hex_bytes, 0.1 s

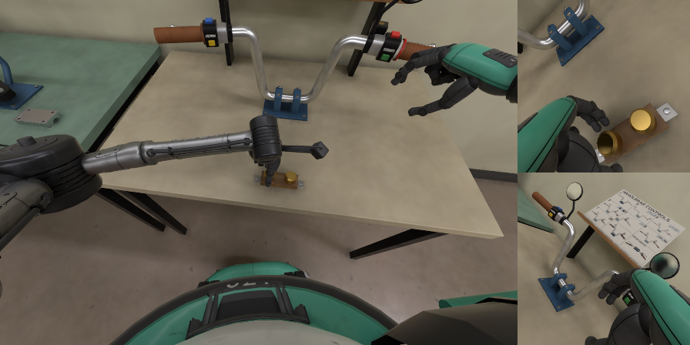R 301 237 328, -21 89 41, -40 -46 79, 54, tips 15 12 124, 23 81 125, 6 81 125, -10 41 66, -22 40 59. L 36 460 277, -4 98 -21, -12 -21 -97, 54, tips 15 -12 124, 24 -81 125, 6 -81 125, -10 -40 66, -22 -39 59. Base. Head -6 52. Camera 502, 1 85 52, 100 -1 0

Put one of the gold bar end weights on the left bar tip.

800800800800800800727800800800800800800800800800800800800800800800800800800800800800701800800800800800800800800800800800800800800800800800800800800
